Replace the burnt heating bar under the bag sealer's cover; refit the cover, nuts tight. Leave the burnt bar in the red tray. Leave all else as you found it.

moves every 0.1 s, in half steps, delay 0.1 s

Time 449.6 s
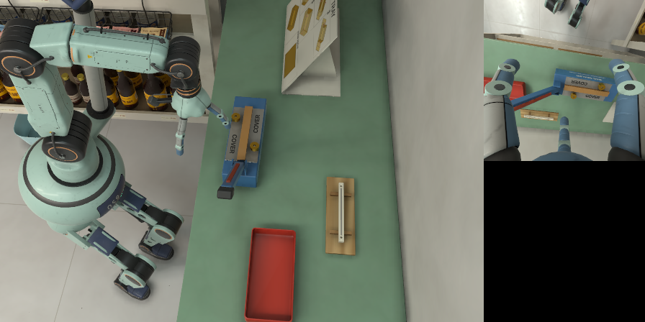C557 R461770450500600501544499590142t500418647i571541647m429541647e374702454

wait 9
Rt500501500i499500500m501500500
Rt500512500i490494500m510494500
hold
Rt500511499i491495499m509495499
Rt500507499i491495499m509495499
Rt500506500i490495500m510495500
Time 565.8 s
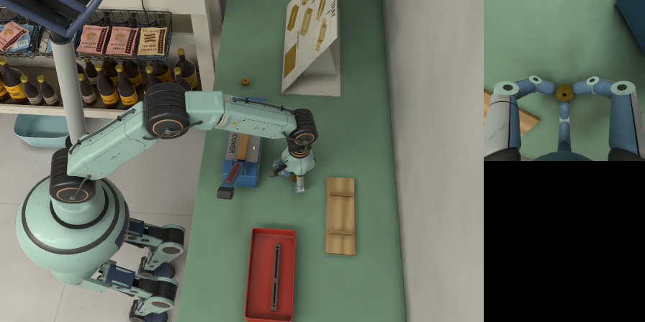C557 R528830446500600500489500599031t500476631i520511631m480512631e449735435

Ri502501501m499501501
Rt500504502i497499502m502498502
Rt500505501i497498501m503498501
Rt500505500i496498500
Rt500504500i496497500m504497500
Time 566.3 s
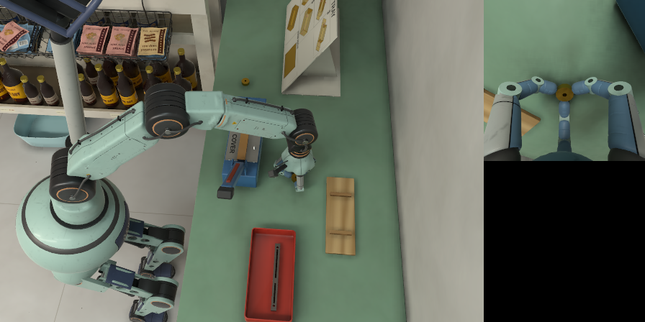C557 R528830446500600500489500599027t500478633i519511633m481511633e449735435

Rt500504500i496498500m504497500
Rt500499500i499500500m501500500
Rt500501498i496498497m504498497
Rt500504496i493496495m507496495
Rt500507496i491495494m509495494
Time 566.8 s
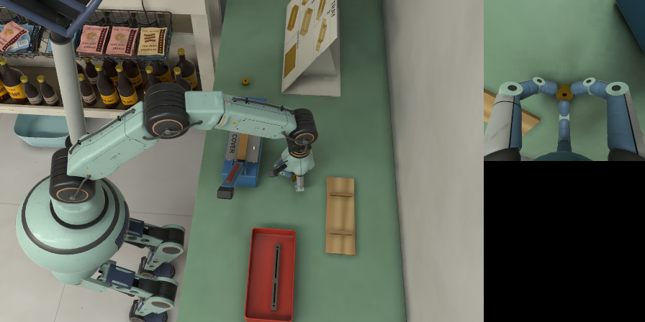C557 R528830446500600500489500599022t500480633i516509633m483509633e449735435

R500498500t500506496
R500490500t500505497
R500476502500496500500
R493456507500482500500
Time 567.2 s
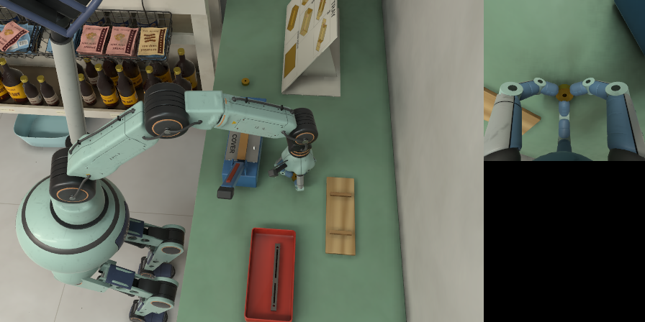C557 R528829446500600500489500599021t500481632i516509632m484509632e449735435

R484440514500462500500
R468434526500434500500
R455438536500412500500
R446444543500400502500
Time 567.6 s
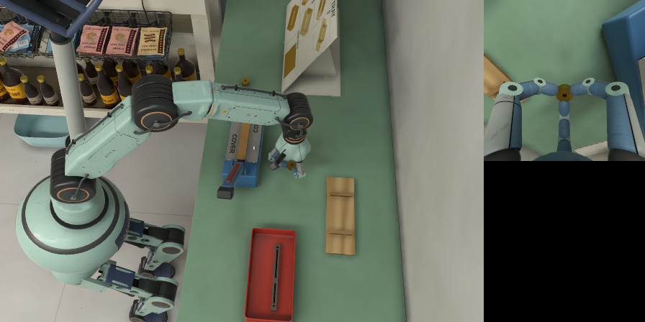C557 R523816450500600500453500588021t500481632i516509632m484509632e443729436

R439452544500400502500
R433462543502400502500
R429474543500402502500
R428490538500412502500
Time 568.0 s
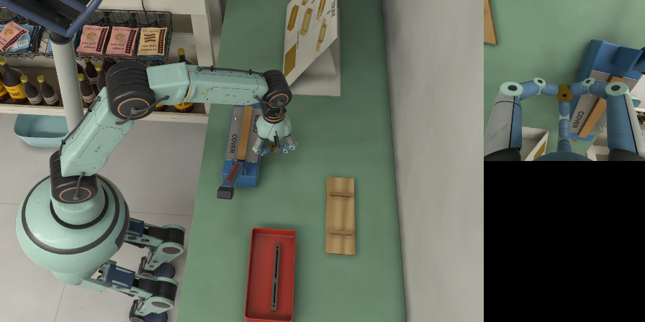C557 R509807459500600500405500532021t500481632i516509632m484509632e431719437

R433504531500430502500
R449510519502458502500
R468508510502482502500
R485504504
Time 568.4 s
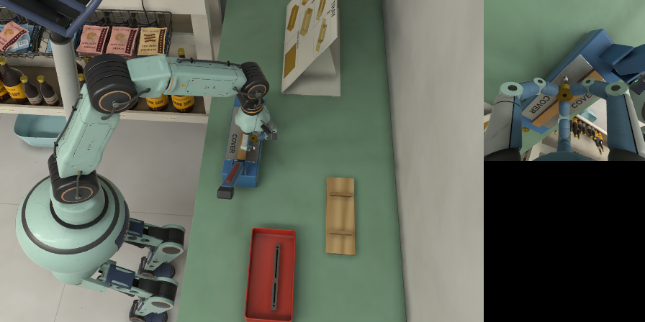C557 R496808465500600500401500489021t500481632i516509632m484509632e422713437

hold
hold
hold
R507502495
R511502491498500502500
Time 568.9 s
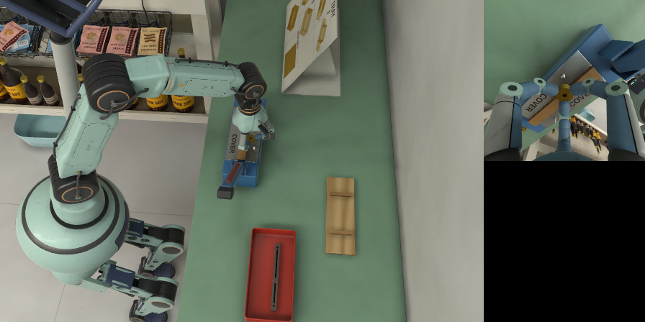C557 R495808465500600500401500488021t500481632i516509632m484509632e421713437

R512504489
R509506491500500502500
R507506493
R505506495
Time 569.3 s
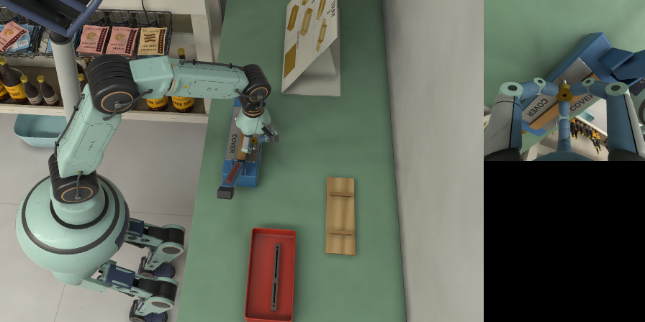C557 R497809463498600499401498488021t500481632i516509632m484509632e423714437

R502506498
R500508500
R500510500
R500510500
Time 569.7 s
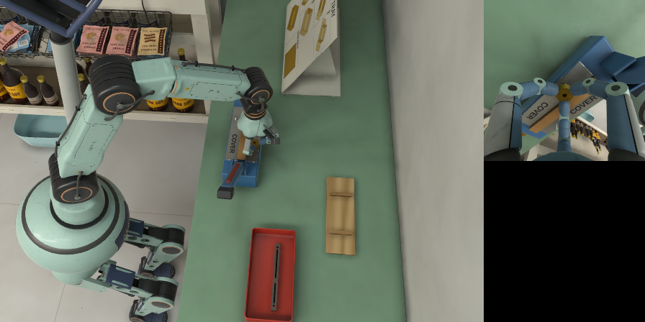C557 R498810463498600499401498488021t500481632i516509632m484509632e424714437

R500510500
R500508500t500504498i492495494m509495494
R500506500
hold
